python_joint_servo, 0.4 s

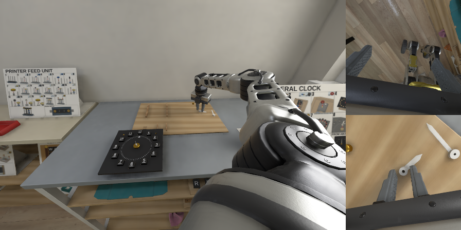R joints 99 77 -114 58 89 -73 -111, 391 -673 31, 1 -21 -98, -100 -5 0, 25. L joints 135 59 -100 104 120 -112 49, 360 279 317, 0 0 -100, 0 -100 0, 110. Torso joints 376. Base. Head -49 34. Camera 98 -67 427, 54 -62 -57, -75 -66 0
right.servo_j([1.721, 1.352, -1.996, 1.006, 1.549, -1.272, -1.943])
right.gripper.move(0.025)
left.servo_j([2.364, 1.023, -1.752, 1.806, 2.103, -1.952, 0.851])
left.gripper.move(0.110)
torso.move(0.376)
base.move(0.000, 0.000, 0.000)
head.move(-0.851, 0.601)

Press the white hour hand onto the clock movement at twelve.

right.servo_j([1.698, 1.342, -1.997, 0.992, 1.562, -1.251, -1.948])
